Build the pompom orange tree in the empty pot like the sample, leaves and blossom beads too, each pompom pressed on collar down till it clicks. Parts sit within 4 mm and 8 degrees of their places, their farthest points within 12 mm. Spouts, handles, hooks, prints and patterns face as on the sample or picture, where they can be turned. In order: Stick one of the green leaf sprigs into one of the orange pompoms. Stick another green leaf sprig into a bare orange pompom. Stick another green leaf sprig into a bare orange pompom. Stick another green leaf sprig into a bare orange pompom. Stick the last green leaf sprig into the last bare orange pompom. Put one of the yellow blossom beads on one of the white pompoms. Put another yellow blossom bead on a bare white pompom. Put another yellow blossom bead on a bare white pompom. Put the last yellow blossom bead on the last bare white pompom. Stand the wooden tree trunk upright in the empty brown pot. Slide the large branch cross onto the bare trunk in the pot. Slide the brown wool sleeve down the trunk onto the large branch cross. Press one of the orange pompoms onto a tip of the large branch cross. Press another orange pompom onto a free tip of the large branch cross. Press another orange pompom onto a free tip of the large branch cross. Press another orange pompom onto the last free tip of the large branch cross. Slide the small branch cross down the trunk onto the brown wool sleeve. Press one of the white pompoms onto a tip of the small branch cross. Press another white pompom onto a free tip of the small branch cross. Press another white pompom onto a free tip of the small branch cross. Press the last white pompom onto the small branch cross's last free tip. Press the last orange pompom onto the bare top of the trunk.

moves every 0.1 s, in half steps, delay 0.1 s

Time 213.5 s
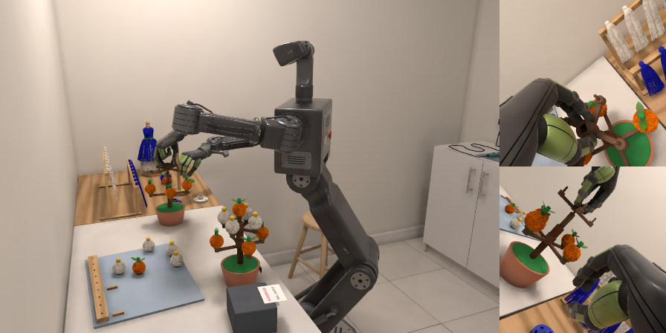C517 R430639693456578455460439432020t515529624i524564626m507565625r490540566l478539560e530610752 L421613645498600501595502530018t515471624i524439625m506436625r490458556l478458551e455556577

L501514498
L501508498
hold
hold
L503512497
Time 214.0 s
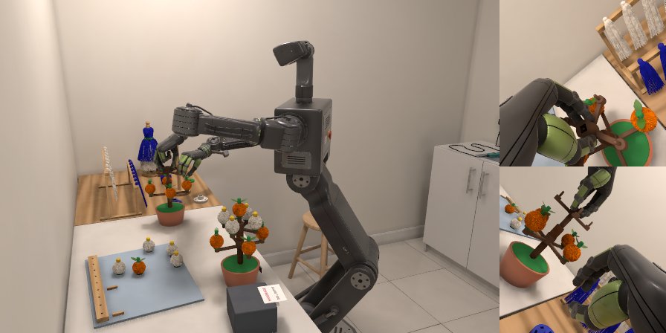C517 R430639693456578455460439432020t515529624i524564626m507565625r490540566l478539560e530610752 L421616645498600501595502530018t515471624i524439625m506436625r490458556l478458551e454558577

L501528498
L501534498e497516510
L503532500499498502500e497512513
L503526500e498512506
L503520500e498510506
